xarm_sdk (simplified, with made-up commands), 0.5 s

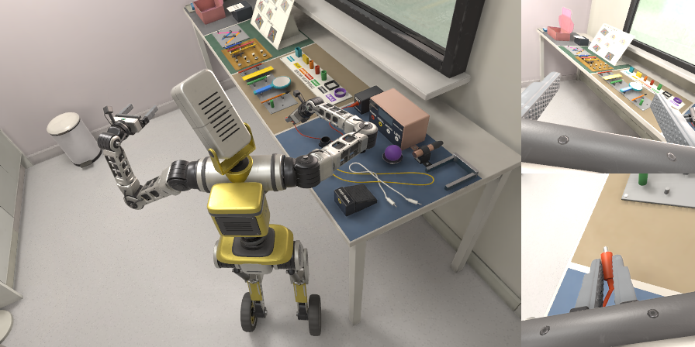R 573 -109 66, 42 63 -65, 83 -56 0, 12. L 301 413 388, 97 -23 -7, -23 -97 2, 110. Base. Camera -752 -317 1153, 66 21 -73, 11 -98 -18
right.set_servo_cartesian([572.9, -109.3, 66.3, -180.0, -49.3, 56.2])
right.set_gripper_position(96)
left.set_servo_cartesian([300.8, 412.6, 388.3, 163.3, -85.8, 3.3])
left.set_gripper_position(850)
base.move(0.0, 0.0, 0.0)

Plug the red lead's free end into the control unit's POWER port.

right.set_servo_cartesian([569.6, -168.6, 92.4, -179.7, -49.3, 35.2])
right.set_gripper_position(2)
left.set_servo_cartesian([300.8, 412.5, 388.4, 163.4, -85.8, 3.3])
base.move(0.1, -0.1, 0.0)
